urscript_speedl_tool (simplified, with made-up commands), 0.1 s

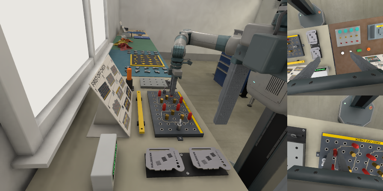R 211 450 868, 1 100 0, 7 0 -100, 17. L 165 171 162, 0 100 0, 7 0 -100, 128. Base. Camera 485, 3 49 87, 100 -6 0

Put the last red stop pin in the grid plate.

right: speedl(in_tool([-0.004, 0.006, 0.038, 0.00, 0.00, 0.00]), a=5)
right: rq_move(255)
left: speedl(in_tool([0.000, 0.000, 0.000, 0.00, 0.00, 0.00]), a=5)
left: rq_move(0)
set_base([0.000, 0.000, 0.00])
